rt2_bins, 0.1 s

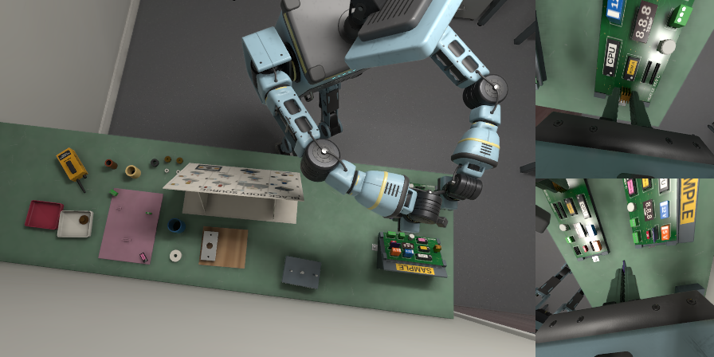R 603 -28 189, 0 0 -100, 87 -50 0, 3. L 599 190 47, 0 0 -100, -87 49 0, 19. Base. Camera 561 -467 1302, -21 9 -97, 38 92 0

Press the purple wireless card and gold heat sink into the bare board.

0 128 129 128 128 128 128 255 128 129 136 128 128 130 211 128 128 128
